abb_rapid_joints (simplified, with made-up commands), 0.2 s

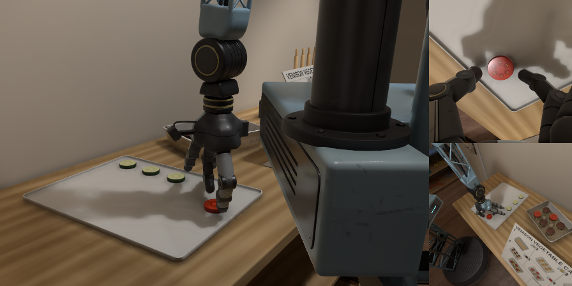R joints -35 41 3 132 -17 7 38, 429 283 43, 1 1 -100, 96 28 1, 62, tips 0 -44 176, 30 125 157, 0 41 178, -30 125 157. Torso joints 643. Camera -340 304 398, 95 -2 -31, -2 -100 2
MoveAbsJ [-34.8,41.1,3.0,131.7,-16.9,7.0,37.6], v10, fine, tool0;
g_MoveTo 61.9;
Set_thumb [0.0,-44.0,175.9];
Set_index [30.3,124.7,156.9];
Set_middle [0.0,41.2,177.7];
Set_ring [-30.3,124.9,156.8];
Set_torso [643.5];

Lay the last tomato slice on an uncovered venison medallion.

MoveAbsJ [-34.9,41.4,2.9,131.5,-16.6,6.8,38.0], v10, fine, tool0;
g_MoveTo 63.0;
Set_thumb [0.0,-44.6,176.0];
Set_index [30.3,125.3,156.9];
Set_middle [0.0,42.0,177.7];
Set_ring [-30.3,124.5,157.1];
